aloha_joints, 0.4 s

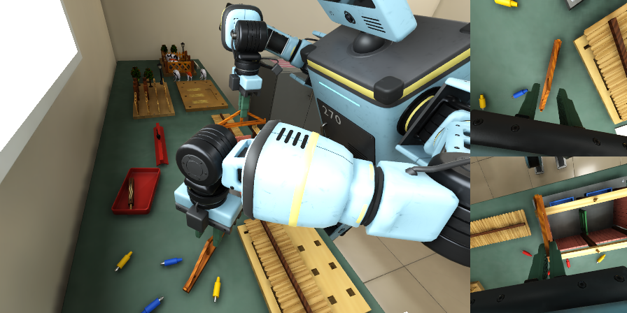R joints 142 31 -93 114 109 -90 83, 423 -95 972, 0 0 -100, 0 100 0, 5. L joints 131 34 -103 79 -81 84 -91, 607 225 875, 1 0 -100, -71 71 0, 30. Torso joints 338. Base. Camera 664 473 1281, -29 -73 -62, -94 32 7
[2.286, 0.597, -1.791, 1.382, -1.420, 1.466, -1.594, 0.28, 2.481, 0.535, -1.624, 1.998, 1.902, -1.565, 1.449, 0.05, 0.338, 0.000, 0.000, 0.000]

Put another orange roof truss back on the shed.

[2.236, 0.597, -1.804, 1.386, -1.453, 1.417, -1.580, 0.28, 2.461, 0.535, -1.635, 2.007, 1.877, -1.550, 1.454, 0.00, 0.338, 0.000, 0.000, 0.000]
